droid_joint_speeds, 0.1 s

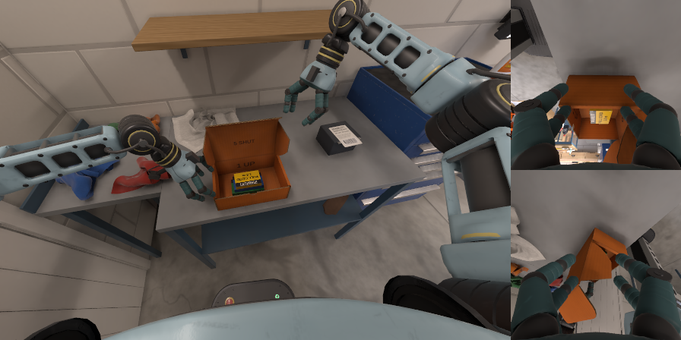R joints 100 35 -85 63 -64 101 -5, 545 -179 223, -16 35 -92, -80 -60 -9, 54, tips 18 -35 131, 19 35 131, -19 35 131, -19 -35 131. L joints 95 56 -100 117 -80 62 63, 427 113 83, 4 -40 -92, 100 10 0, 75, tips 19 46 131, 19 -46 131, -19 -46 131, -19 46 131. Torso joints 642. Base. Head -6 52. Camera 125 -5 516, 61 -7 -79, -10 -99 0

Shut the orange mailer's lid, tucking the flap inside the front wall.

[-0.17, 0.07, 0.05, 0.39, -0.01, -0.45, 0.21, 0.52, 0.000, 0.000, 0.000, 0.000, 0.000, 0.000, 0.000, 0.000, 0.000, 0.000, 0.000, 0.000, 0.00, 0.01, 0.00, 0.00, 0.00, 0.00, -0.01, 0.32, 0.000, 0.000, 0.000, 0.000, 0.000, 0.000, 0.000, 0.000, 0.000, 0.000, 0.000, 0.000, 0.001, 0.000, 0.000, 0.00, 0.00, 0.00]
